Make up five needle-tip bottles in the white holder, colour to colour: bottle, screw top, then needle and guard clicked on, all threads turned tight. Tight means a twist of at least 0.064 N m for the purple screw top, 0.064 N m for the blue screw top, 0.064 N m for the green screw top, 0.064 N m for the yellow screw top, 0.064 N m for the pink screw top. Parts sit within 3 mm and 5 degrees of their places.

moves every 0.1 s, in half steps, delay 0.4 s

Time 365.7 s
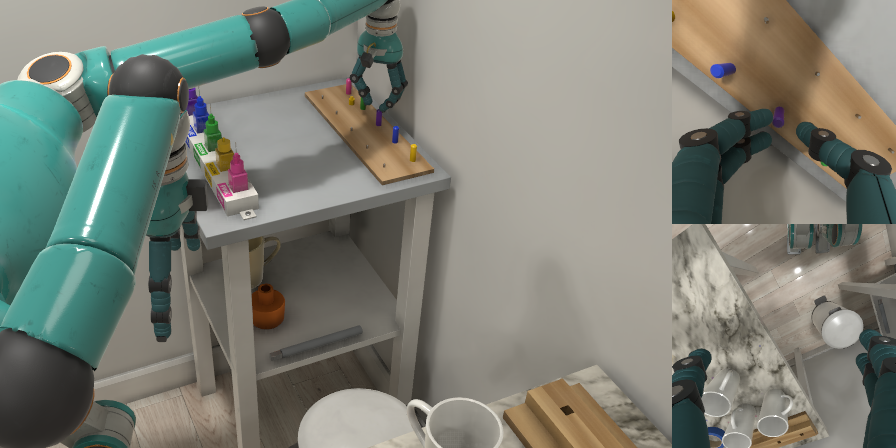C537 R459652423500600500500500600126t500425646i512574647m488574647e447619353 L527696610500600500410500544020t500520646i512482647m488482646e475640556

L500532498
L500534500
L500524500
L500514500
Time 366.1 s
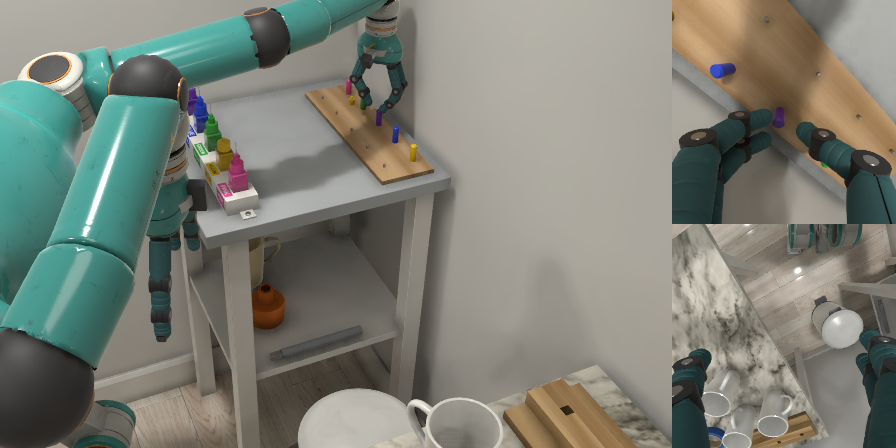C537 R459652423500600500500500600126t500425646i512574647m488574647e447619353 L527697610500600500410500544020t500520646i512482647m488482646e476640556

L500506500
hold
hold
L500500498t500494500i500505500m500505500
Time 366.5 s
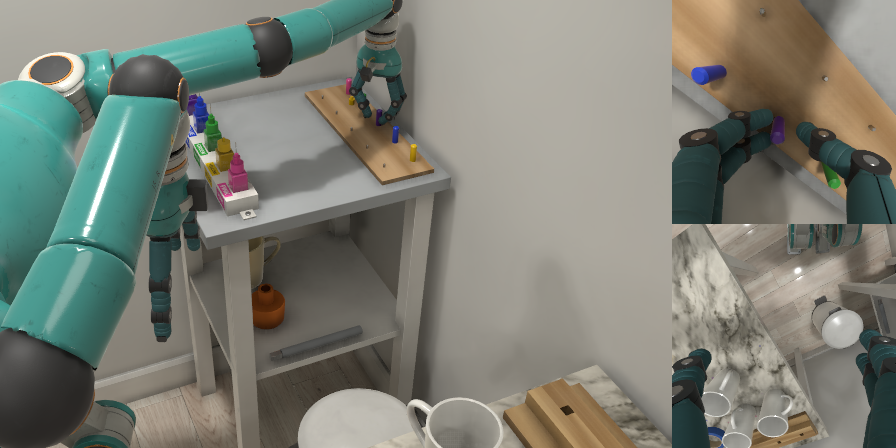C537 R459652423500600500500500600126t500425646i512574647m488574647e447619353 L527703610500600500410500544020t500520646i512482647m488482646e476644555

hold
Lt500494500i500505500
Lt500494500i500505500m500505500
Lt500494500i500505500m500505500
Lt500494500i500505500m500505500
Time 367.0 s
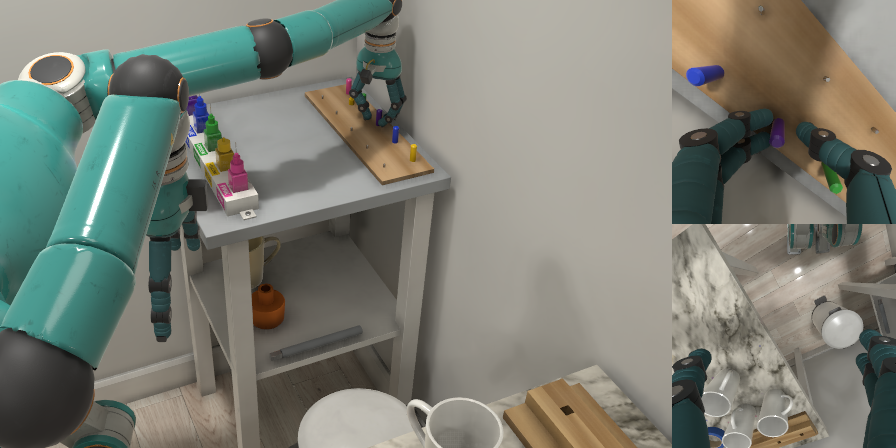C537 R459652423500600500500500600126t500425646i512574647m488574647e447619353 L527704610500600500410500544019t500519646i512483647m488482646e476644555

Lt500494500i500505500m500505500
Lt500499500i500505500m500500499
Lt500496498i500502499m500503499
Lt500494497i500503498m500505498
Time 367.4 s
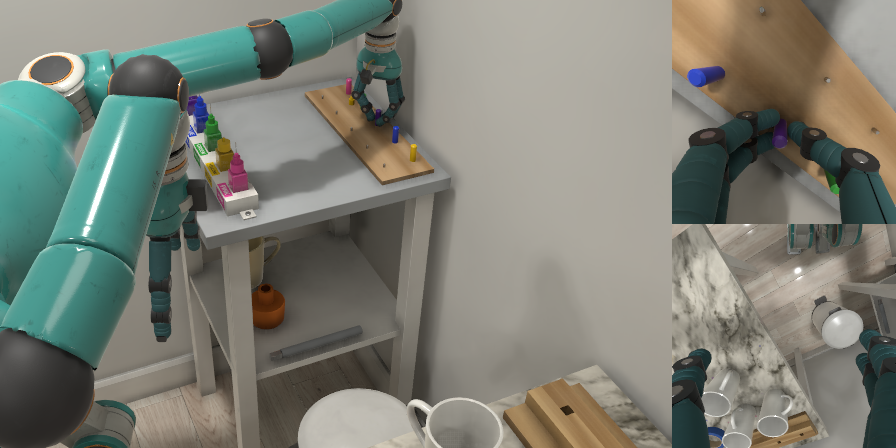C537 R459652423500600500500500600126t500425646i512574647m488574647e447619353 L527704610500600500410500544005t500511646i512489647m488488647e477644554

L502500500t500493497m500506498
L502496500m500507498
L500486500e496484499
L496474499
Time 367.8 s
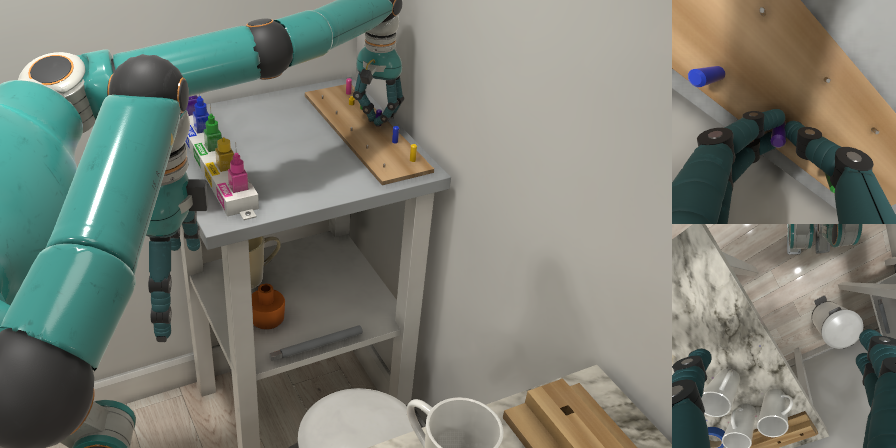C537 R459652423500600500500500600126t500425646i512574647m488574647e447619353 L527704610500600500410500544001t500509646i512493647m488489647e477644554

L478466499500494500500
L457464500500488500500
L432468501500482500500
L412472500500478502500
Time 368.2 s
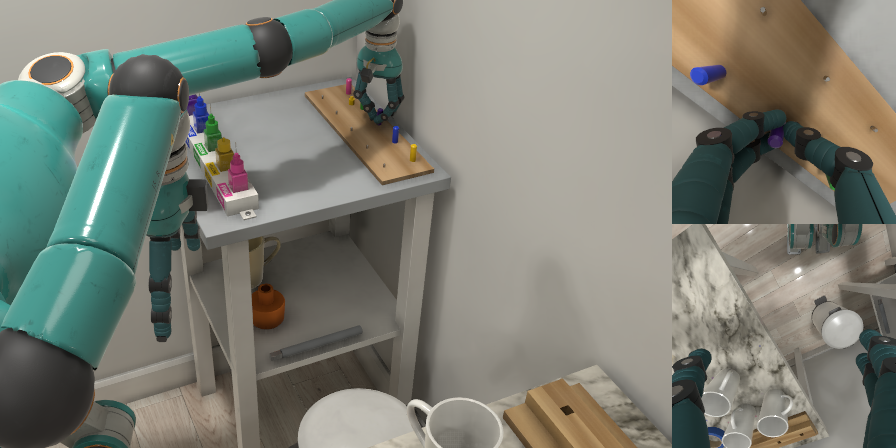C537 R459652423500600500500500600126t500425646i512574647m488574647e447619353 L527703610500600500410500544000t500507646i512493646m488490647e476643555

L402472500500476502500e499456451
L402472500500474502500e494454464
L402472500500474502500
L401474502502476502500
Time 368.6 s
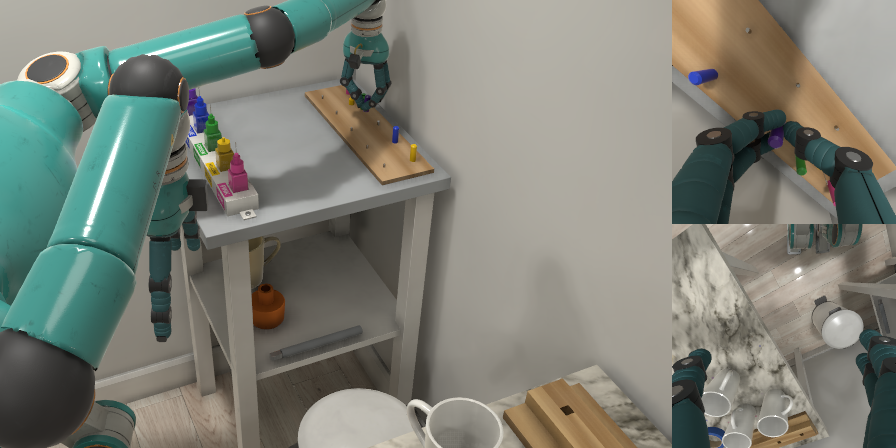C537 R459652423500600500500500600126t500425646i512574647m488574647e447619353 L518695610501600500407501536000t500507646i512493646m488490647e477635547

L401474502500476502500
L402472500500476502500
L401472502500476502500e488468499
L403472502500476502500
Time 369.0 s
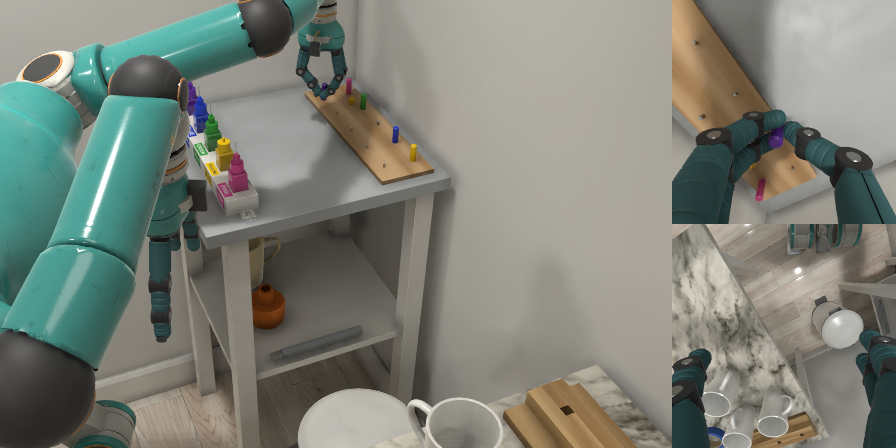C537 R459652423500600500500500600126t500425646i512574647m488574647e447619353 L496689610501600500402501518000t500507646i512493646m488490647e477626538

L403472502500474502500
L403474501500476502500
L403472501500476502500i500501500m500507497
L403472501500476502500e483472523
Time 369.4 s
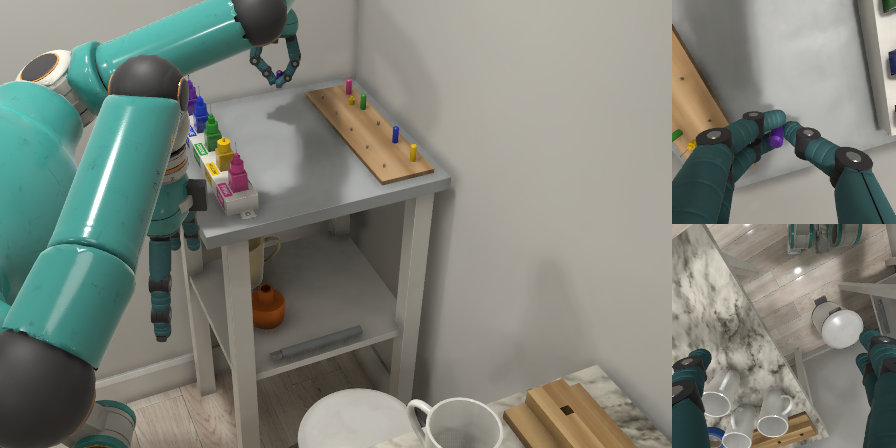C537 R459652423500600500500500600126t500425646i512574647m488574647e447619353 L474683610501600500400501499000t500507646i512493646m488490647e475620535

L407476501500476500500
L418482502500476500500
L442494501500480502500
L469506501500484502500
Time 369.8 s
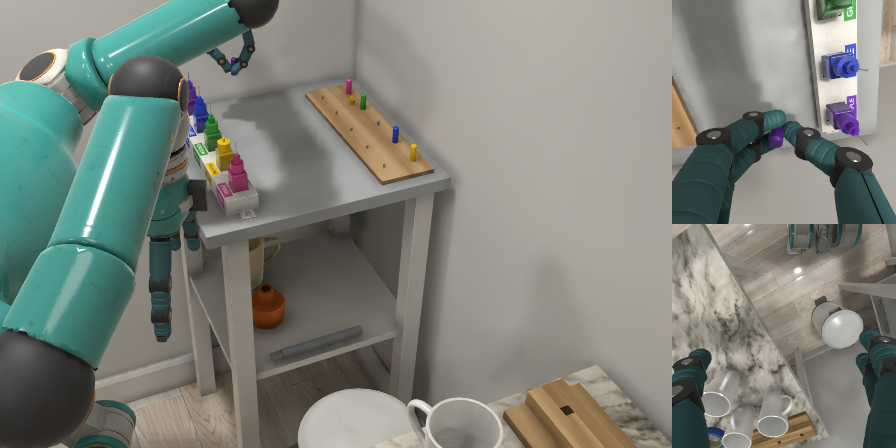C537 R459652423500600500500500600126t500425646i512574647m488574647e447619353 L452677610500600500402500480000t500507646i512493646m488490647e472614538

L488506499
L496502499
hold
hold
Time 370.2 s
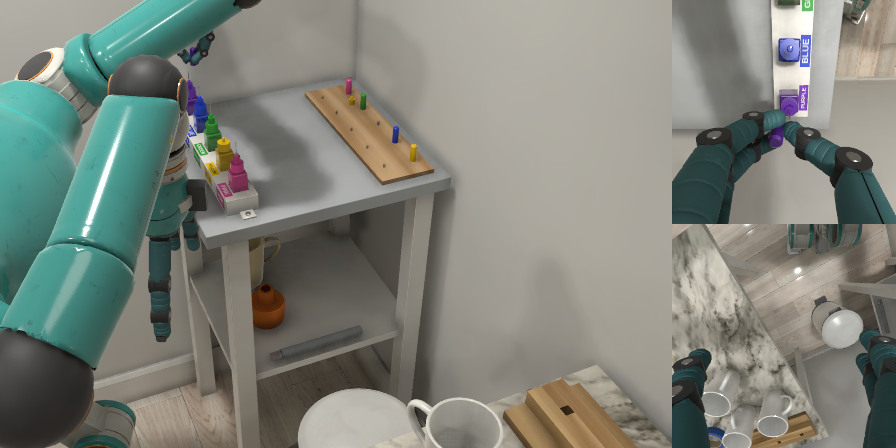C537 R459652423500600500500500600126t500425646i512574647m488574647e447619353 L435673610501600500407501464000t500507646i512493646m488490647e469610544

hold
L500504500
L500506498
L498508498
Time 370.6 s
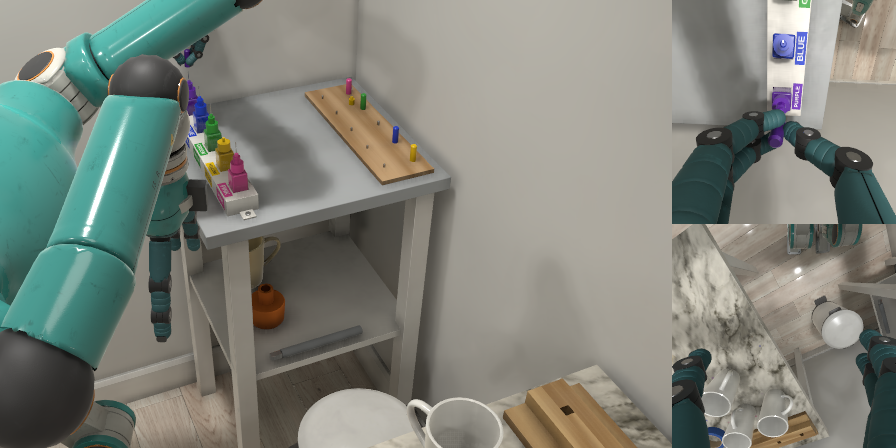C537 R459652423500600500500500600126t500425646i512574647m488574647e447619353 L433674610500600500408500460000t500507646i512493646m488490647e469611545

L500510500
L500512500
L500510500
L500510500
L500510500
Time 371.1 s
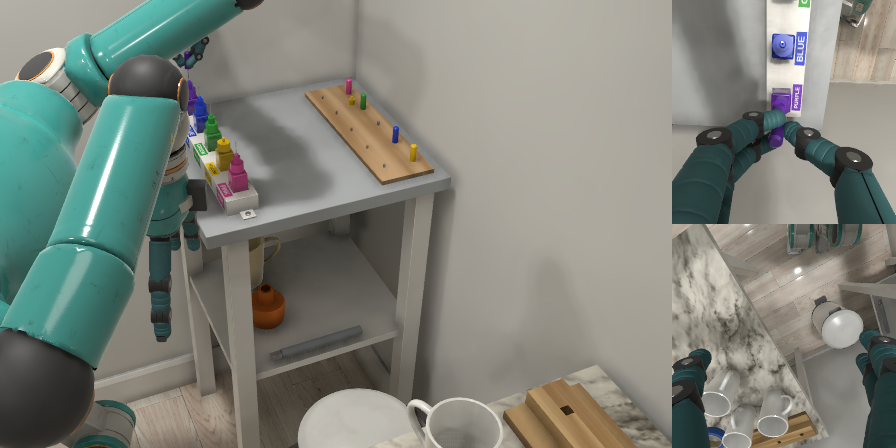C537 R459652423500600500500500600126t500425646i512574647m488574647e447619353 L433675610500600500408500460000t500507646i512493646m488490647e469611545

L500510500
L500510500
L500512500
L500510500
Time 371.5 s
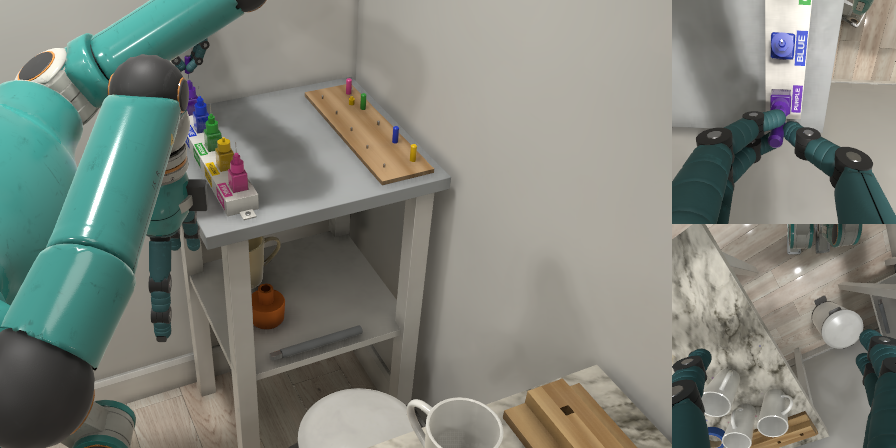C537 R459652423500600500500500600126t500425646i512574647m488574647e447619353 L433677610500600500408500460000t500507646i512493646m488490647e469612545

L500508500
L500506500
L500506500
L500506500
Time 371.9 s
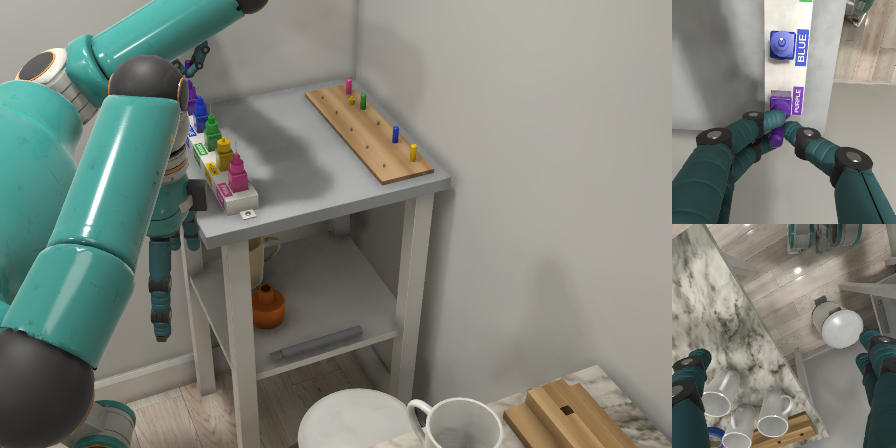C537 R459652423500600500500500600126t500425646i512574647m488574647e447619353 L433680610500600500408500460000t500507646i512493646m488490647e470613545

L500506500
L500506500
L500506500
L500506500
